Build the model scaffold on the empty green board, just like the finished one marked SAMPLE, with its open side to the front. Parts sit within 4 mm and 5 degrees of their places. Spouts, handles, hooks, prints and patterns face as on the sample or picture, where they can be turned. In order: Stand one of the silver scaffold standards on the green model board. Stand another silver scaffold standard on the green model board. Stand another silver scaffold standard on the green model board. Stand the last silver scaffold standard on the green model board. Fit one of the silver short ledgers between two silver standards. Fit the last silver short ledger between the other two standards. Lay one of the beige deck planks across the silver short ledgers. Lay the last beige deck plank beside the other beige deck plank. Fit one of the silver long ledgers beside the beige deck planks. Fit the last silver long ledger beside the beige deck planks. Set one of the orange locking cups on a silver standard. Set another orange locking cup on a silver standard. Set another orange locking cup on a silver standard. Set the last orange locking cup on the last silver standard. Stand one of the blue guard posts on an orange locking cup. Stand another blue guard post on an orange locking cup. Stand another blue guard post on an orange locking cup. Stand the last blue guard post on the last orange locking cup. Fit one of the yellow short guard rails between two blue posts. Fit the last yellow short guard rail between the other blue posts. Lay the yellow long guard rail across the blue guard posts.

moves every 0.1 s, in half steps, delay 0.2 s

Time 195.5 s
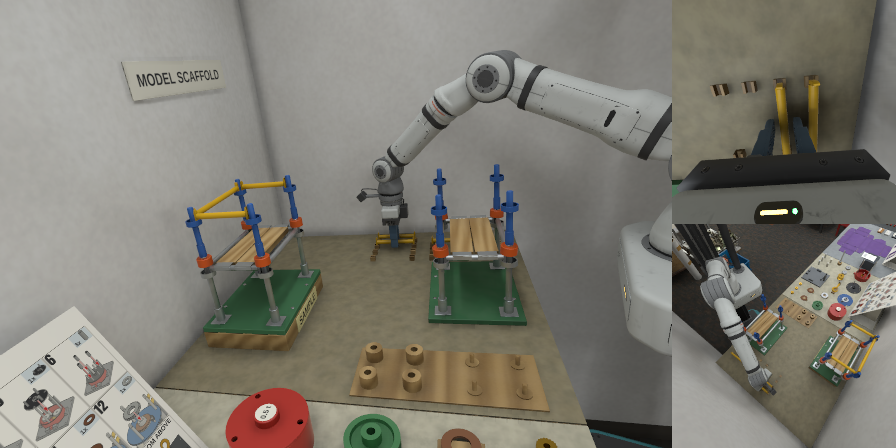C520 R531625526500600500526500597026e585513474

hold
hold
R502496500
R502484500
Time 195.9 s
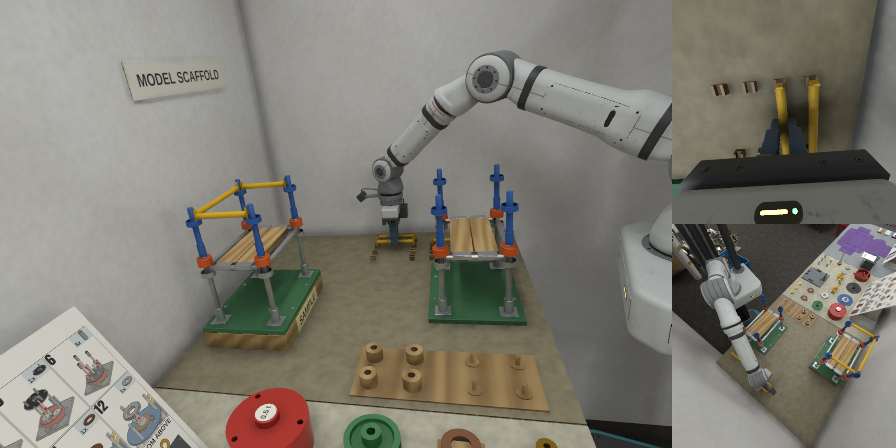C520 R531625526500600500526500597011e585513474

R500466498
R501442486
R502422470
R504412448
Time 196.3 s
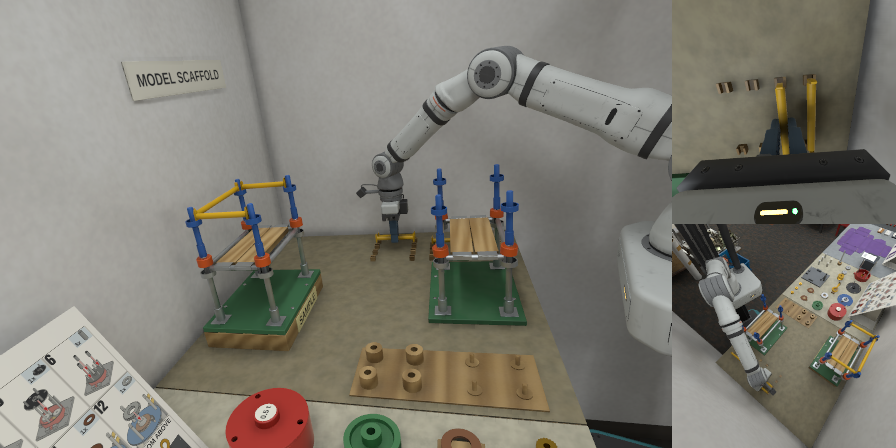C520 R531620526500600500526500597011e586511473

R505414431
R508420419
R510424413
R510428411
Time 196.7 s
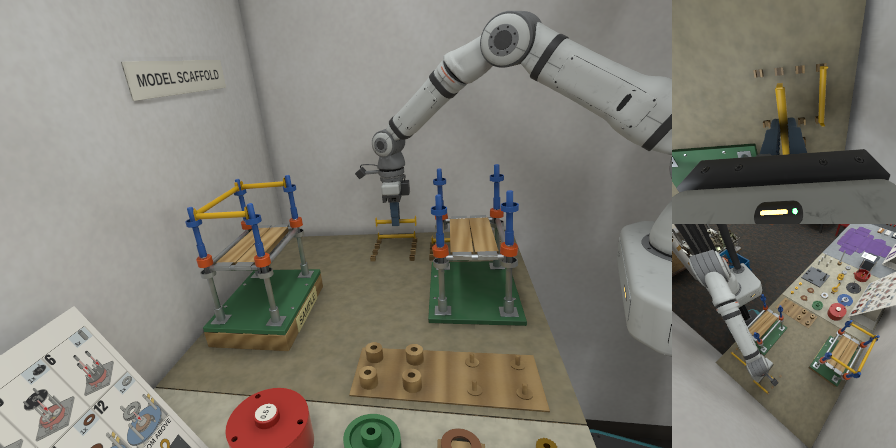C520 R532603514500600500526500597011e590496465

R510432409
R512436409
R518436409
R522434410
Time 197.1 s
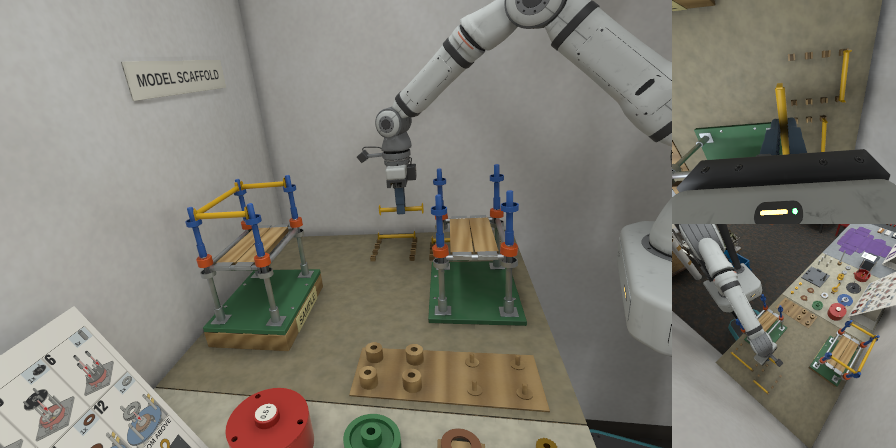C520 R534588495500600500526500597011e596481451

R524432412
R528432414
R530430416
R532430418
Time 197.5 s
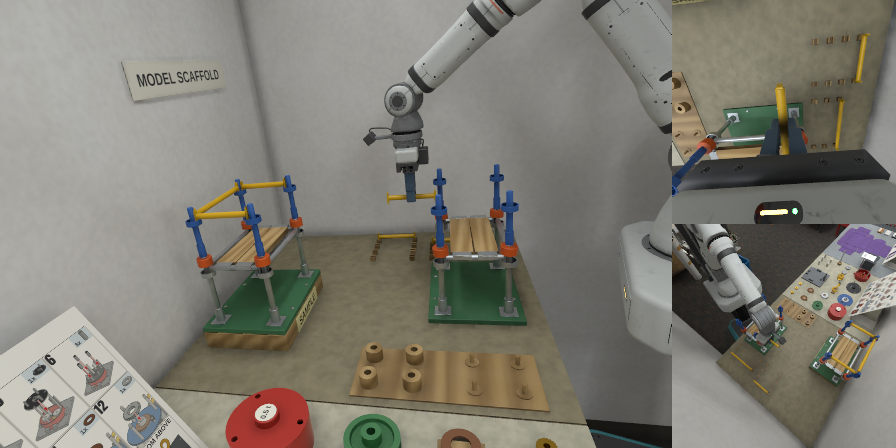C520 R538574477500600500526500597011e605469438

R534432417
R536436415
R538438413
R540448409
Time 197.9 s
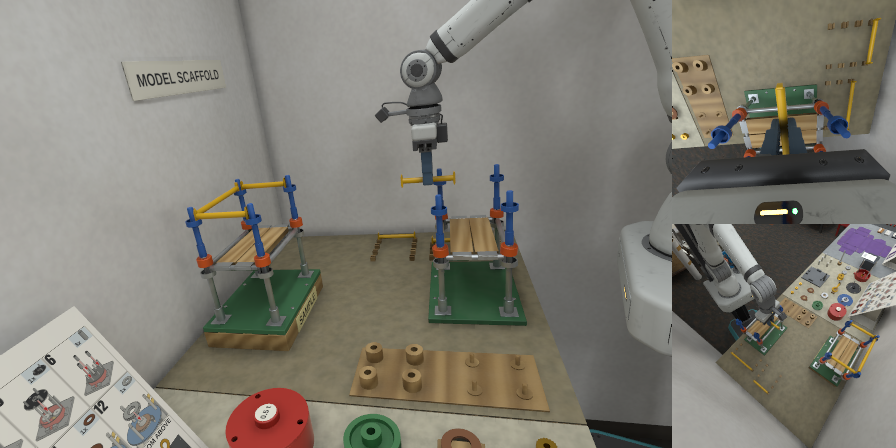C520 R545560459500600500526500597011e619460426

R542462407
R540486411
R534506419
R522522442
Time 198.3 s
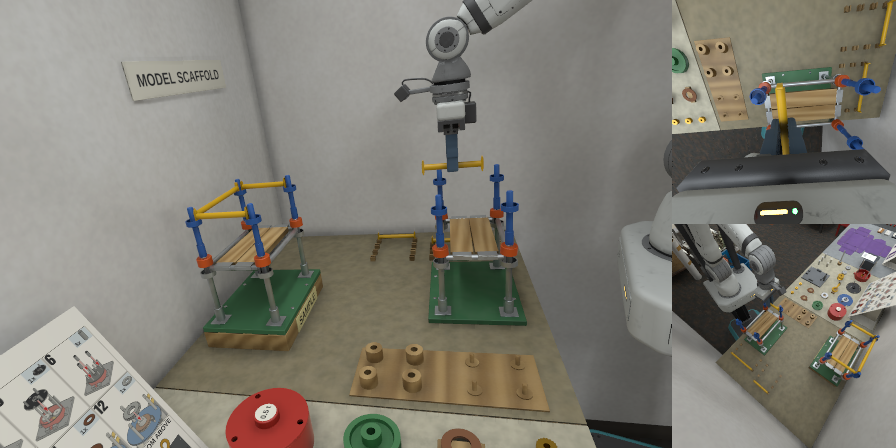C520 R554551440500600500526500597011e633455416

R512526467
R505520486
R502510496
hold
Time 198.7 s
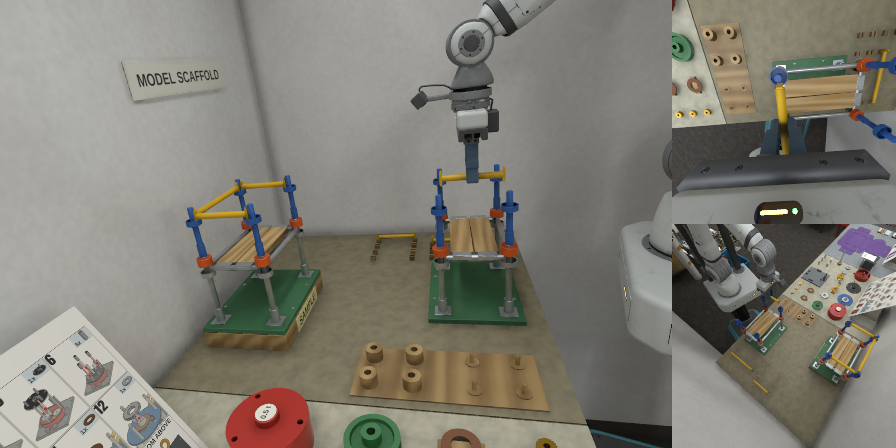C520 R558555429500600500526500597011e639454413

hold
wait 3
R498510500
R498522500500498500500
R498530500
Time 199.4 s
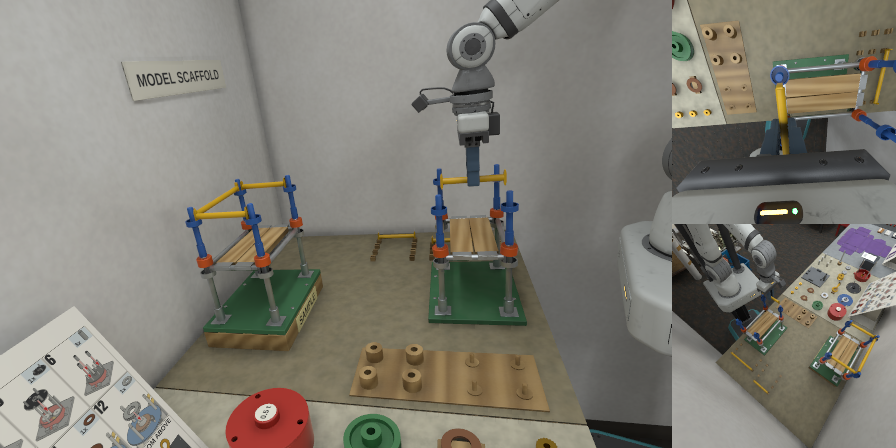C520 R558556429500600500526500597011e639454413

R500532500
R500534500
R502532500
R500524500
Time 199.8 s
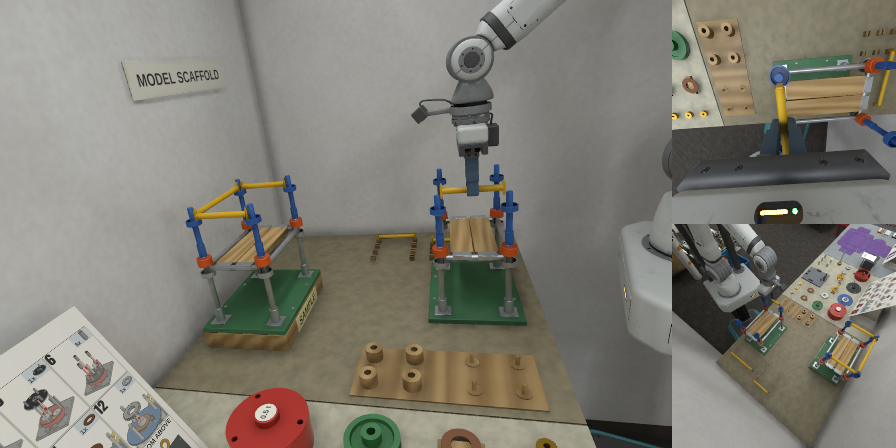C520 R558561429500600500525500597011e635455414

R500516500
hold
hold
hold
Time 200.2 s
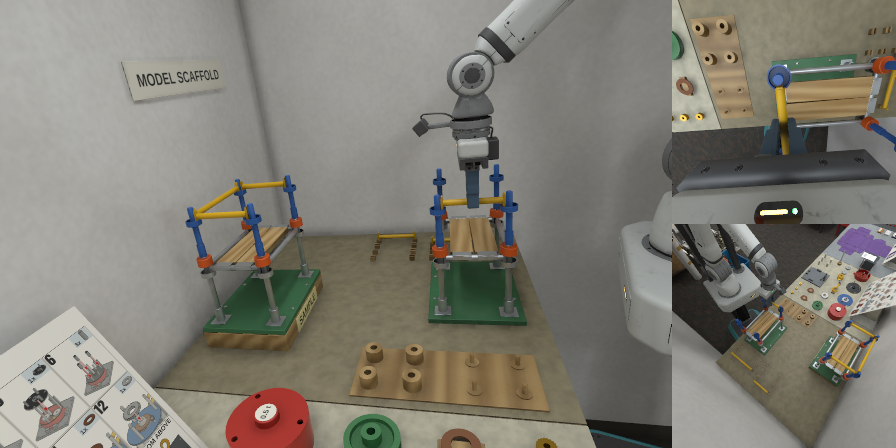C520 R558567429500600500525500597011e632455414

R500500500500500500510
R500500500500500500507
hold
hold
hold
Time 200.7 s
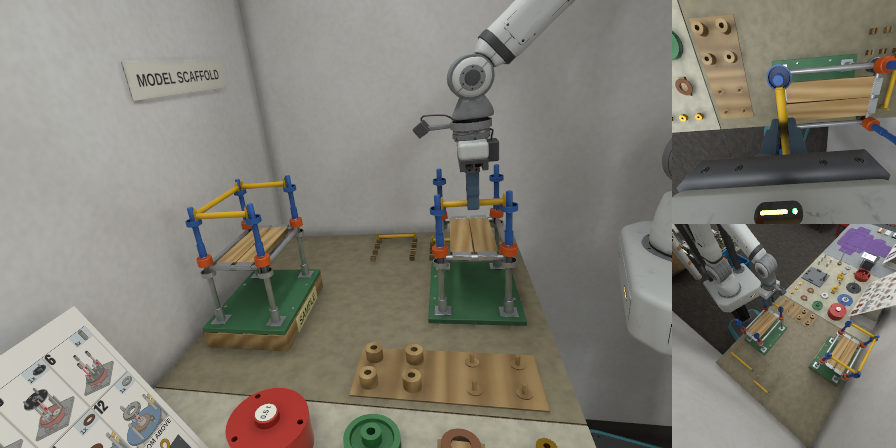C520 R558567429500600500525500597016e632455414

hold
R500492500
R500476500
R497462508
R492450527
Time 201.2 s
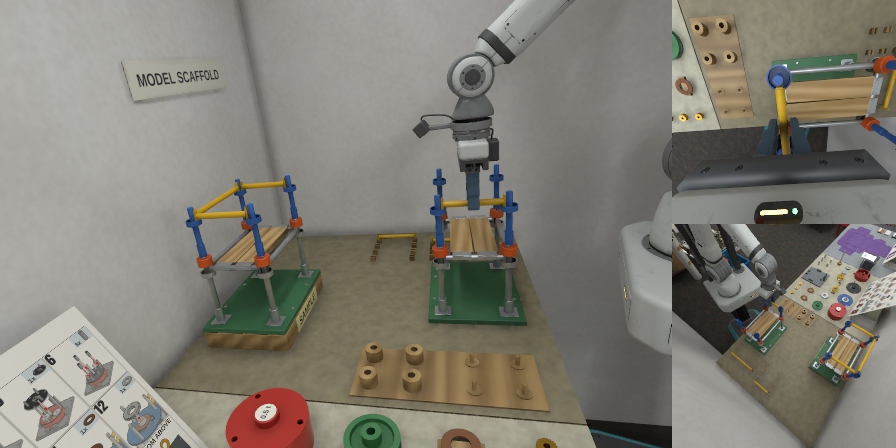C520 R558567429500600500525500597018e633455414

R484454551500500500508
R475470578
R469494596
R467518603
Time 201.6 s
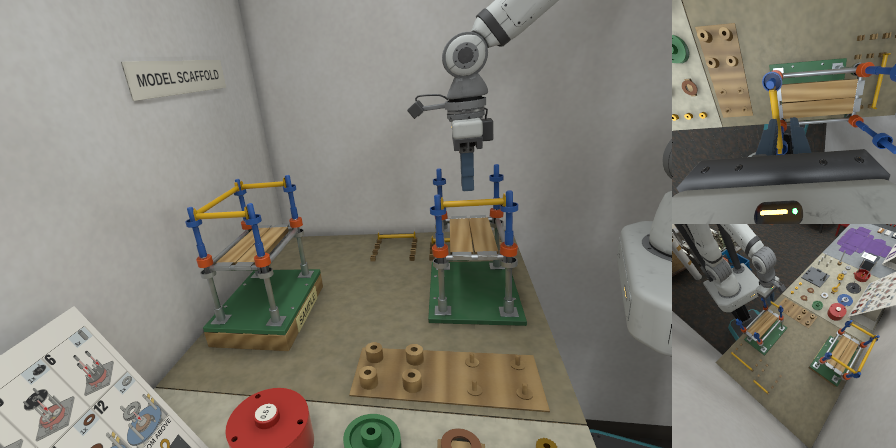C520 R556557435500600500525500597018e635455415

R469536602
R471548600
R471554598
R473558596502502502500
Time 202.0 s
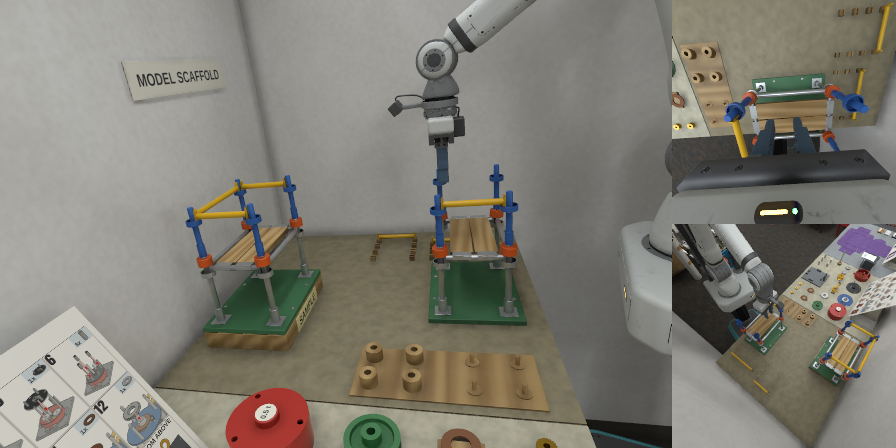C520 R550560455500600499525501597026e625458422

R475558596
R475558598
R477556598
R479554600
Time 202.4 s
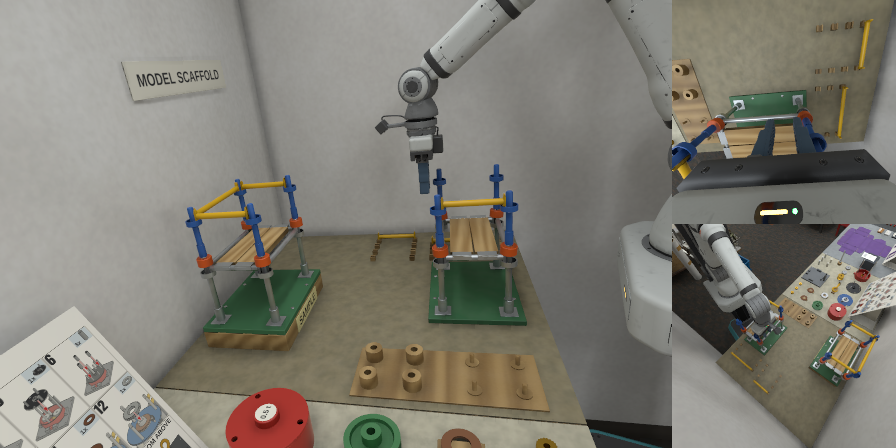C520 R544571476500600500526500597026e612465434

R483552599
R485552601
R485556599
R485560597
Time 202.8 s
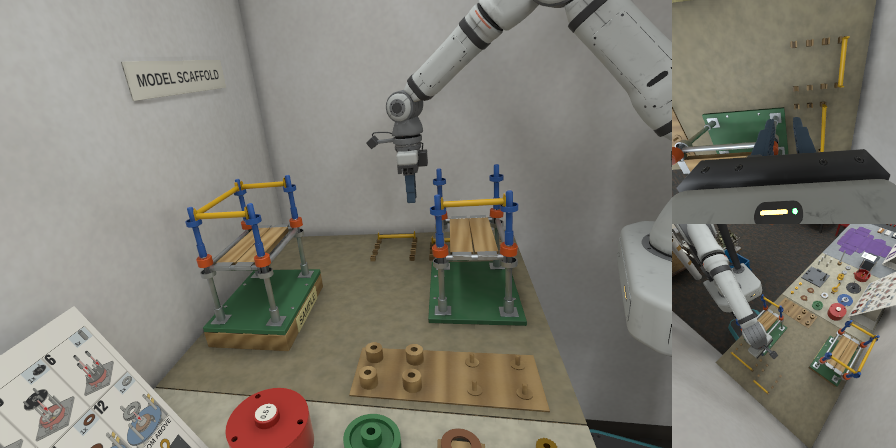C520 R540582496500600500526500597026e602475448

R483562593
R482566591
R484566585
R485564575
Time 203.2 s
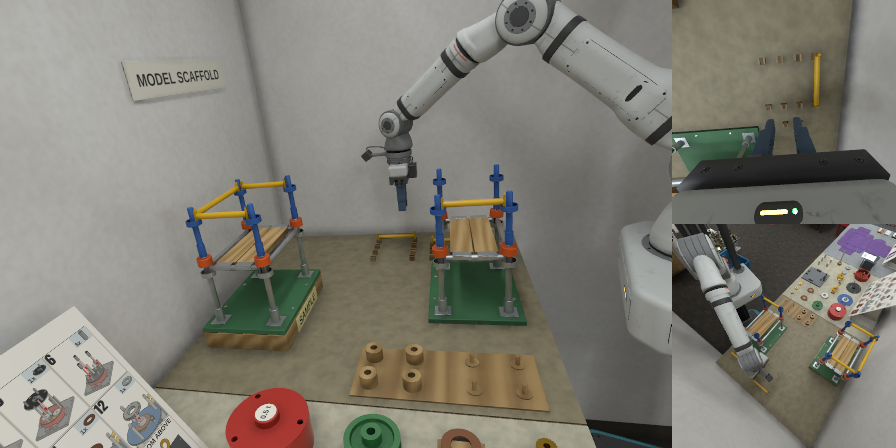C520 R537595517500600500526500597026e595489463

R488554559
R493542541500502500500
R496528522
R499514508
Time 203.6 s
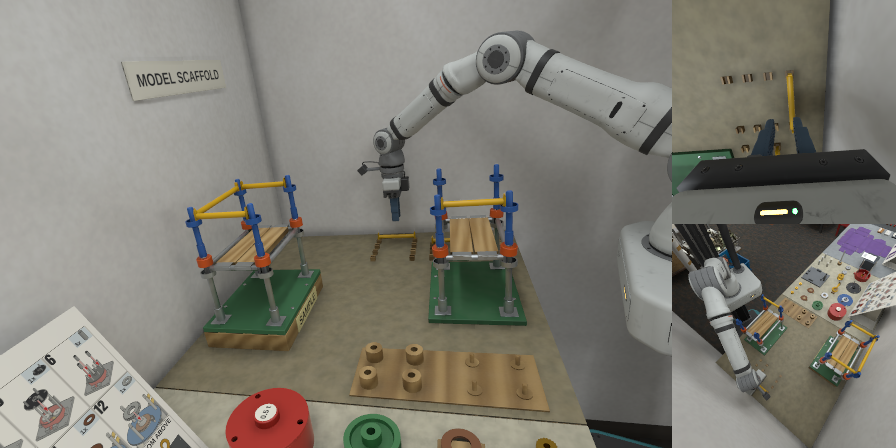C520 R534608533500600500526500597026e591506474

R500504502
R500500500
hold
hold
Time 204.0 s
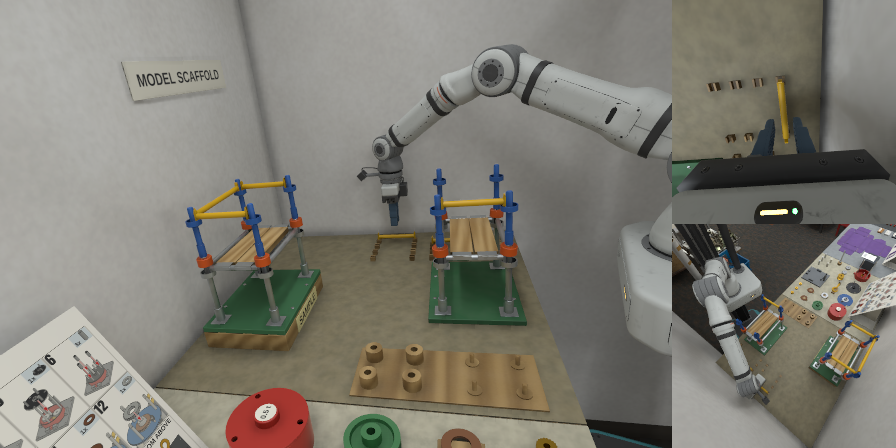C520 R533612536500600500526500596026e590511476

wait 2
R500514498
R500532496502498500500
R500550498
R500554498
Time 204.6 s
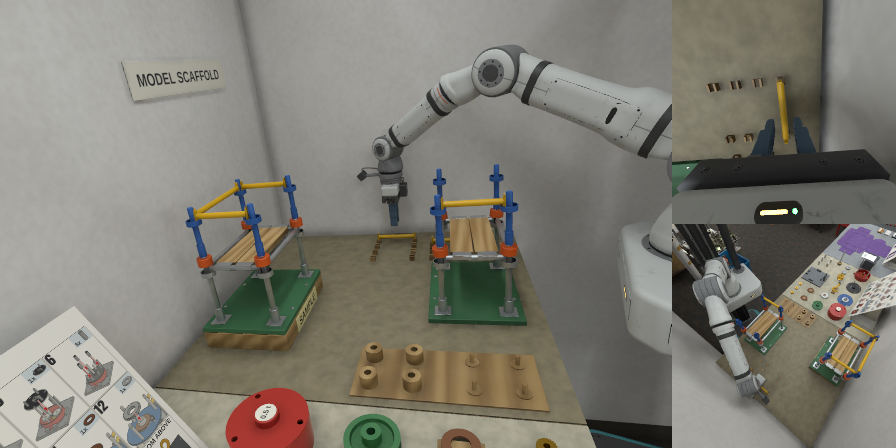C520 R533613536500600500526500596026e589511476

R502546500
R500526500
R500510500
hold
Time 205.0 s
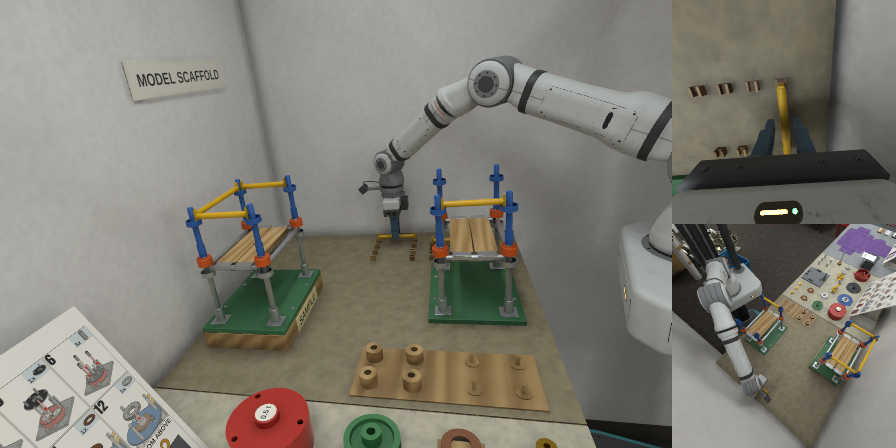C520 R533623536500600500526500597026e588516478

hold
R502500500500500500474
hold
R500498500
hold
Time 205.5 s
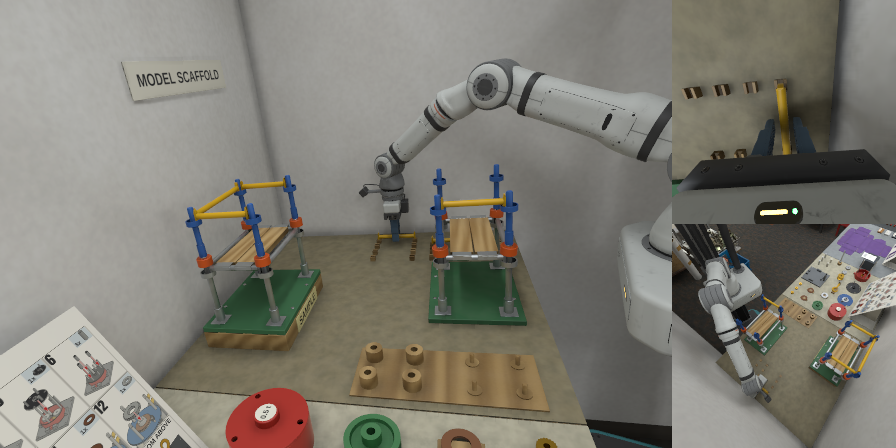C520 R533624536500600500526500597026e587517478

hold
hold
R500492500
R500478500
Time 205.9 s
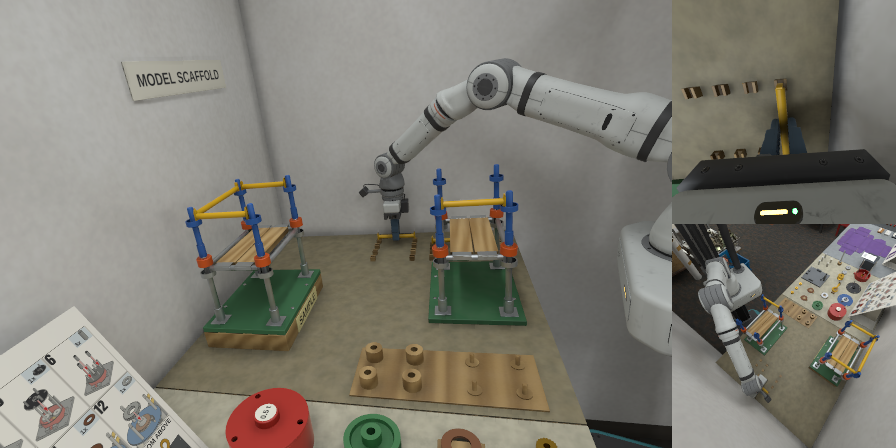C520 R533624536500600500526500597011e587517478

R504456494
R511432483
R520414471
R527406460
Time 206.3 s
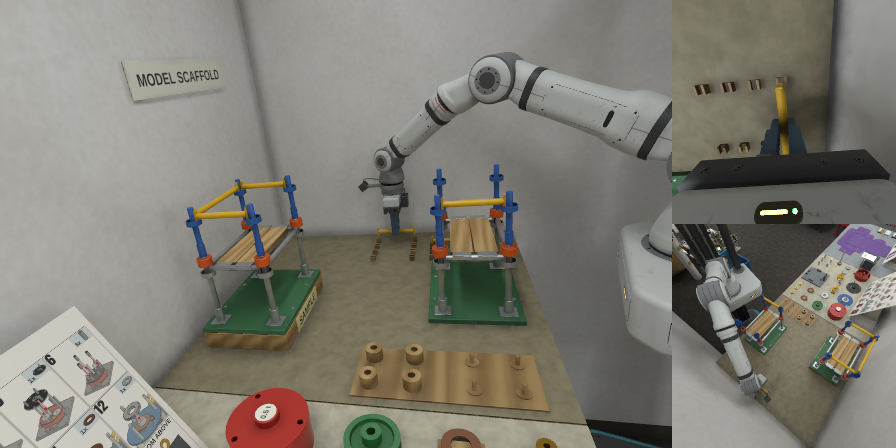C520 R533618535500600501526499597011e588514477

R533408450
R538410443
R540412441
R540414441
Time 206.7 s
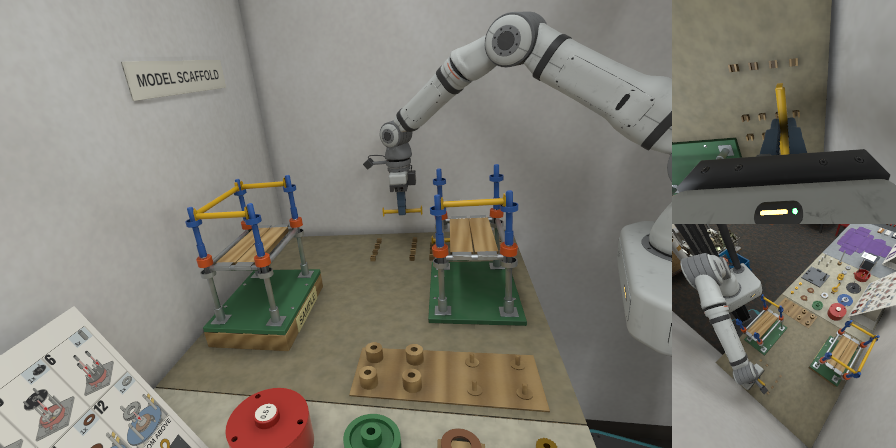C520 R539599526500600501526499597011e594496469

R538416441
R538416439
R540416439
R542416437
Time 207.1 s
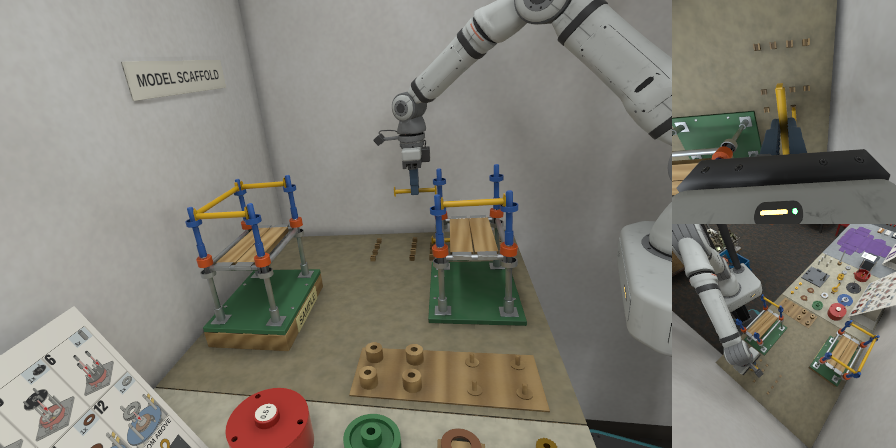C520 R547581514500600501526499597011e604479458

R542418437
R542420435
R543426431
R547434427
